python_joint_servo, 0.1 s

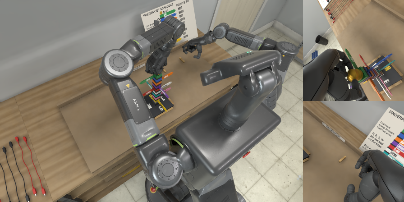R joints 60 74 -63 97 99 -51 1, 472 -341 178, -10 29 -95, 94 34 0, 25, tips 16 19 106, 16 75 108, 6 43 74, -10 40 66, -21 39 60. L joints 114 -3 -100 79 112 -108 164, 398 -50 311, -8 -22 -97, -4 -97 22, 13, tips 17 -27 106, 18 -65 107, 7 -44 71, -10 -40 63, -21 -39 57. Torso joints 341. Base. Camera -76 328 1004, 43 -31 -85, -57 -82 1
right.servo_j([1.042, 1.298, -1.102, 1.697, 1.731, -0.881, 0.009])
right.gripper.move(0.025)
right.move_thumb(0.016, 0.019, 0.106)
right.move_index(0.016, 0.075, 0.108)
right.move_middle(0.006, 0.043, 0.074)
right.move_ring(-0.010, 0.040, 0.066)
right.move_little(-0.021, 0.039, 0.060)
left.servo_j([1.988, -0.048, -1.744, 1.377, 1.959, -1.892, 2.859])
left.gripper.move(0.013)
left.move_thumb(0.017, -0.027, 0.106)
left.move_index(0.018, -0.065, 0.107)
left.move_middle(0.007, -0.044, 0.071)
left.move_ring(-0.010, -0.040, 0.063)
left.move_little(-0.021, -0.039, 0.057)
torso.move(0.341)
base.move(0.000, 0.000, 0.000)

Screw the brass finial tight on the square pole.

right.servo_j([1.042, 1.299, -1.103, 1.698, 1.729, -0.881, 0.011])
right.gripper.move(0.026)
right.move_thumb(0.016, 0.018, 0.106)
right.move_middle(0.006, 0.043, 0.073)
right.move_little(-0.021, 0.039, 0.059)
left.servo_j([2.013, -0.019, -1.745, 1.475, 1.856, -1.831, 2.582])
left.gripper.move(0.000)
left.move_thumb(0.018, -0.037, 0.103)
left.move_index(0.019, -0.053, 0.103)
left.move_middle(0.007, -0.044, 0.068)
left.move_ring(-0.010, -0.040, 0.060)
left.move_little(-0.020, -0.039, 0.055)
